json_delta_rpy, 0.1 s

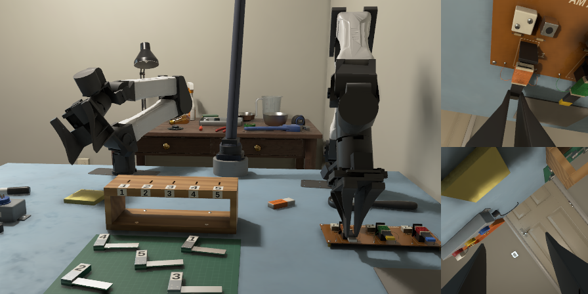R 275 -299 102, 92 8 -38, 11 89 44, 75. L 459 289 41, 44 6 -90, -14 99 0, 12. Camera 1156 206 322, -96 -20 -20, -20 98 0

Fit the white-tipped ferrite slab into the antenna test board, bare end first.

{"left": {"position": {"x": -4.4, "y": -0.6, "z": 0.2}, "rotation": {"roll": 0.0, "pitch": -0.1, "yaw": -0.1}, "grip": 0.12}}
